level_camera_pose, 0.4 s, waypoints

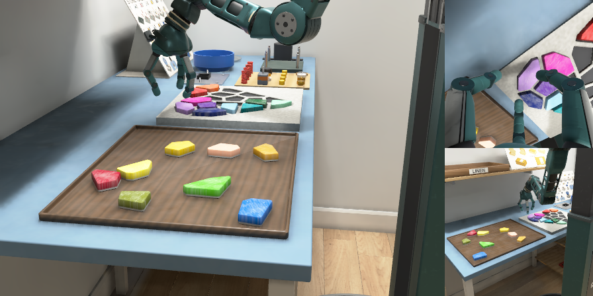R -120 315 1395, 1 100 9, 96 -4 27, 70, tips 0 -43 153, 37 22 152, -37 21 153. Base. Camera 395, 0 32 95, 100 0 0
R470579599501600509596496527070t500500500i500500500m500500500 B500500500

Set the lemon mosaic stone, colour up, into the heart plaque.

R464579558499600505579498562069
